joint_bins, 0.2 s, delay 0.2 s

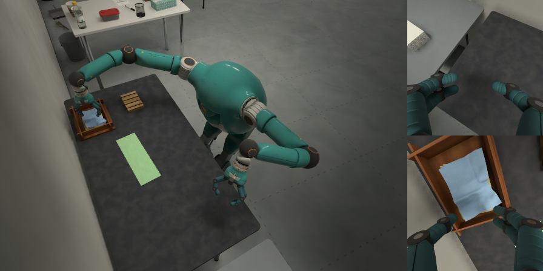R joints 128 77 -97 59 -74 88 42, 632 -444 110, 3 -2 -100, -83 56 -4, 65, tips 0 -42 145, 12 41 146, -12 40 146. L joints 21 95 38 122 -101 88 -41, 498 422 189, 57 12 -82, 20 -98 0, 56, tips 0 37 134, 12 -36 136, -12 -36 136. Torso joints 317. Base. Camera 894 642 1136, -46 -42 -78, -71 70 4

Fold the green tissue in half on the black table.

127 127 130 125 129 130 110 133 128 128 128 128 128 128 128 128 128 128 128 128 128 128 128 128 112 128 128 128 128 128 128 128 128 128 128 128 128 128
